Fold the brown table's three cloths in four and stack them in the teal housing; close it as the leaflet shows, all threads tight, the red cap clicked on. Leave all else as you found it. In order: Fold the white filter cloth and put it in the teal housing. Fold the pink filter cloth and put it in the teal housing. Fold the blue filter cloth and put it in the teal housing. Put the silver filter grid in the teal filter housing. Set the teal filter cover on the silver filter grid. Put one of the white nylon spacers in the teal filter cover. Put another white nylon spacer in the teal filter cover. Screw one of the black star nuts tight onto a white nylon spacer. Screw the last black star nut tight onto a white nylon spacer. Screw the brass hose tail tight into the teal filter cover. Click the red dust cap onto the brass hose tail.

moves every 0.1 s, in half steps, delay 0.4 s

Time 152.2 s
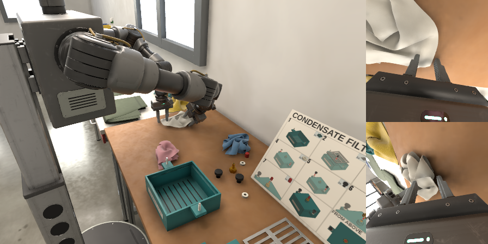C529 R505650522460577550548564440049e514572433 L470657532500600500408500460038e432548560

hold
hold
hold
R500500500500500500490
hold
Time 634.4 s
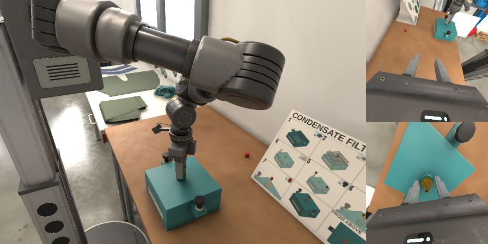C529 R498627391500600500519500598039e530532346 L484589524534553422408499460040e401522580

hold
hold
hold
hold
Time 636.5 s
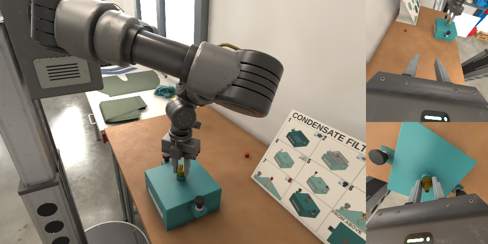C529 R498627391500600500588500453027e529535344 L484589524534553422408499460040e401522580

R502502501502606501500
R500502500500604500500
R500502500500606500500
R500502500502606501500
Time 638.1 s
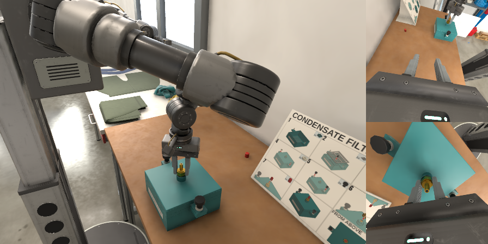C529 R498628392500600500404500527027e527539343 L484589524534553422409499460040e401522580

hold
R500500500500500500511
R500498500
Re505490503
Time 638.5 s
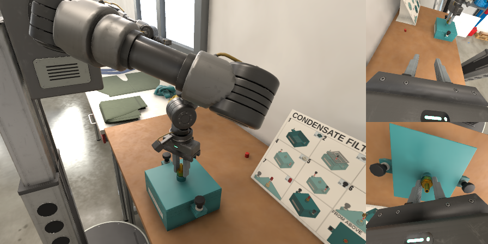C529 R498628392500600500421500561027e527539342 L484589524534553422408499460040e401522580

R498498499
R498498499500496500500
R498500499500476500500e507484507
R500500500500452500500e513474513
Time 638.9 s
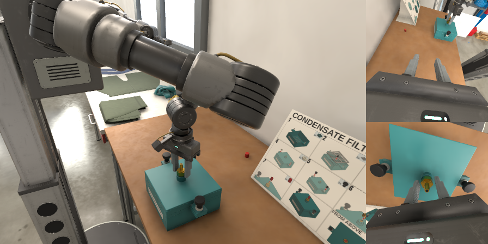C529 R498627392500600500421500561038e527539342 L484589524534553422409499460040e401522580

R502500501500422500500e512476510
R500500500500400500500
R500500500500386500500
R498500499500382500500e502498501
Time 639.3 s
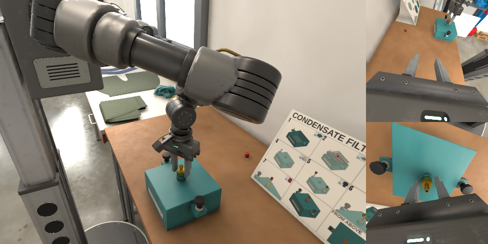C529 R498627391500600500415500553038e528537343 L484589524534553422409499460040e401522580

R499500497500382500500
R500500500500384500500
R500500500500386500500e503496499
R500500500500384500500
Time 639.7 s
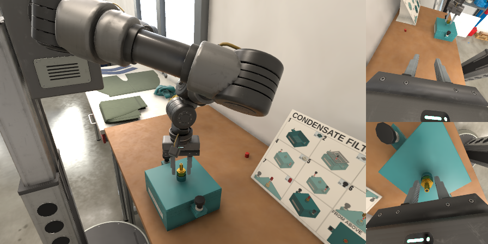C529 R498627392500600500401500487038e529535345 L484589524534553422409499460040e401522580

R500500500500384500500
R500500500500384500500
R500500500500384500500e504496498
R500500500502384501500
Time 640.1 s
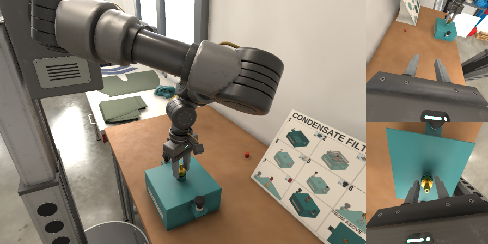C529 R498627391500600500441500419038e529534345 L484589524534553422409499460040e401522580

R500498500502384501500
R500498500501384498500
R498500499501384498500e501496506
R500500500500384500500
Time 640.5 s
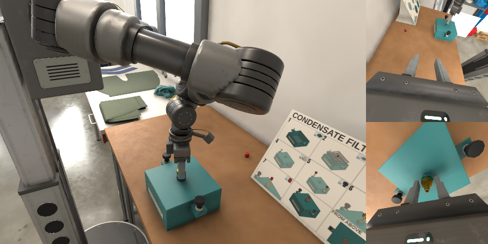C529 R498627392500600500517500401038e530534345 L484589524534553422409499460040e401522580

R500500500500384500500
R500500500500382500500
R500500500500382500500
R500500500500384500500e502498501
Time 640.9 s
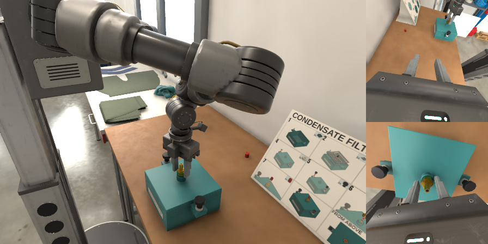C529 R498627391500600500583500444038e530534345 L484589524534553422409499460040e401522580

R500500500500384500500
R500500500500384500500
R500500500500384500500e504494498
R500500500500386500500
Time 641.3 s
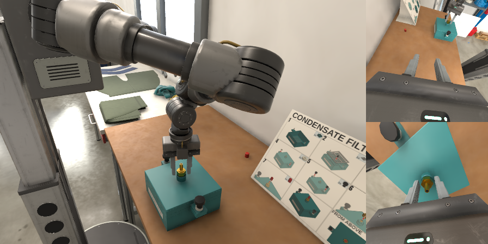C529 R498627392500600500598500521038e530534345 L484589524534553422409499460040e401522580

R500500500500404500500
R498500499500430500500
R499500497500462500500
R501500498500486500500
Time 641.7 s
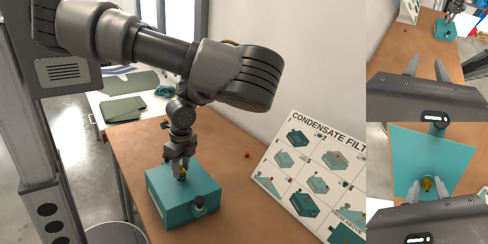C529 R498627392500600500553500585038e530533346 L484589524534553422409499460040e401522580

hold
R500500500500500500462
hold
hold
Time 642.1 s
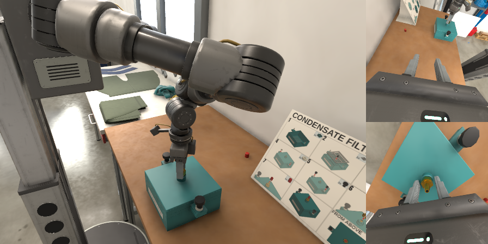C529 R498627391500600500513500599038e530533346 L484589524534553422409499460040e401522580

hold
hold
hold
hold
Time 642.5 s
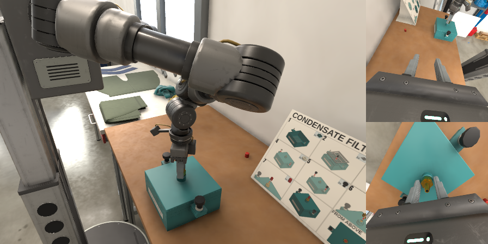C529 R498627391500600500513500599029e530533346 L484589524534553422409499460040e401522580

hold
R500500500500522500500
R500500500500548500500
R500500500500580500500e502498501
R500500500500602500500
R500500500500612500500
R500500500500616500500
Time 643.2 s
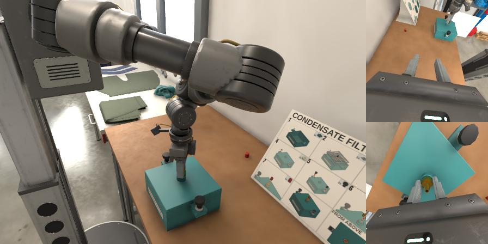C529 R498627391500600500522500597029e530533346 L484589524534553422409499460040e401522580

R500500500500618500500e501498498
R500500500500618500500
R500500500500616500500
R500500500500616500500
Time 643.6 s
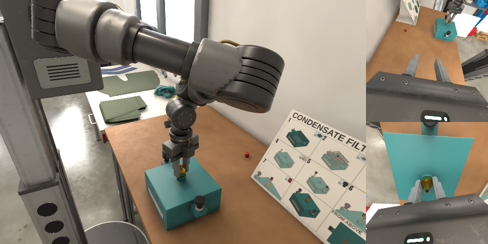C529 R498628391500600500579500561029e530533346 L484589524534553422409499460040e401522580

R500500500500616500500e502498497
R500500500500618500500
R500500500500618500500
R500500500500618500500
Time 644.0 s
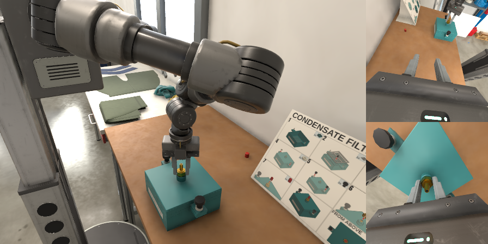C529 R498628391500600500599500485029e530534345 L484589524534553422409499460040e401522580

R500500500500616500500e501498503
R500500500500616500500
R500500500500616500500
R500500500500616500500
